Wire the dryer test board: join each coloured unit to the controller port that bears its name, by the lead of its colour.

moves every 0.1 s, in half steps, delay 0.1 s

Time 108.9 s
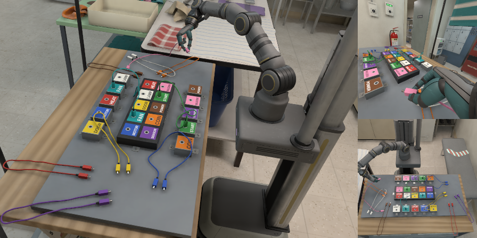C539 R522656573521581446407499463002t512527604i514547605m506538553e579612547

R496482525518502509500
hold
R499498504504500501500
hold
hold
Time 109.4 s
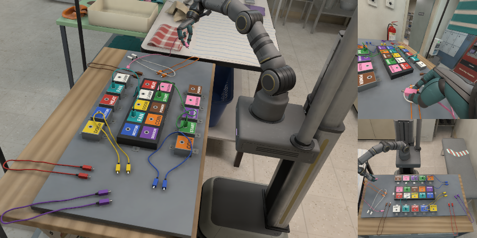C539 R521653578516588455407498464002t512528604i514547605m506538553e580610546

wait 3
R498500498
hold
hold
B500502500
B500509500
R500500498 B500519500
B500530500
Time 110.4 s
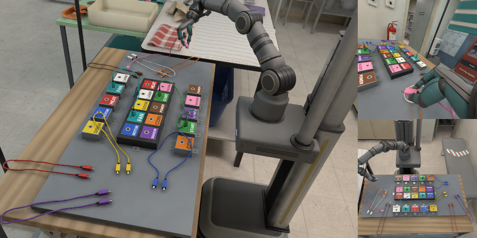C539 R521653577517588455407499463002t512528604i514547605m506538553e580610545

B500540500
B500548500
B500555500
B500561500
B500567500
